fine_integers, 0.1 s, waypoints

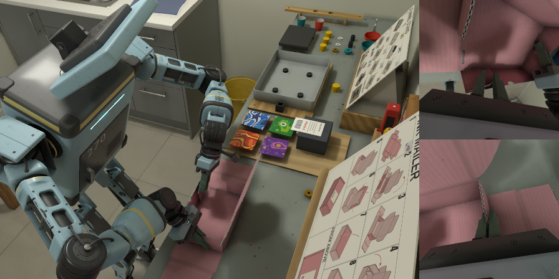R 496 -110 25, 63 3 -78, 5 -100 0, 2. L 408 65 60, -5 -47 -88, 7 -88 47, 16. Base. Camera 836 -634 1085, -35 63 -70, 91 42 -7
49579,-11042,2542,-29450,-669,-10418,239,40798,6472,5973,26498,800,-975,1639,0,0,0

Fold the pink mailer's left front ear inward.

49649,-11157,2363,-29519,-505,-10516,7,40749,6501,5923,26488,786,-1028,1642,-2,22,-7
